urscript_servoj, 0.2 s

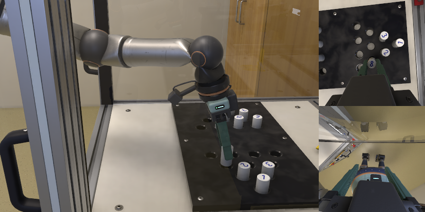R joints 131 6 -84 91 -48 97 -89, 282 40 392, 0 0 -100, 0 -100 0, 80. L joints 43 53 -25 64 46 -86 37, 509 554 55, 18 18 -97, 71 -71 0, 24. Torso joints 347. Camera 834 -23 438, -62 68 -39, 74 67 0
servoj([2.2940, 0.1001, -1.4666, 1.5920, -0.8405, 1.6996, -1.5609]) # right
rq_move(0) # right
servoj([0.7434, 0.9176, -0.4327, 1.1106, 0.8044, -1.5020, 0.6538]) # left
rq_move(180) # left
set_torso([0.347])

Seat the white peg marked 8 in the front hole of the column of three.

servoj([0.7316, 0.9160, -0.4309, 1.1066, 0.8023, -1.4894, 0.6600]) # left
rq_move(255) # left
